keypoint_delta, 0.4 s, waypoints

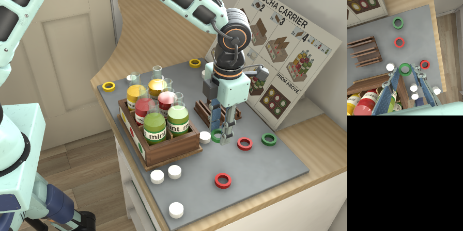R 118 629 624, 0 100 0, 43 0 -90, 39. Base. Camera 738, 0 68 73, 100 0 0

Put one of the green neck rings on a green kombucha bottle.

R461400510502500491494500509 B500500500
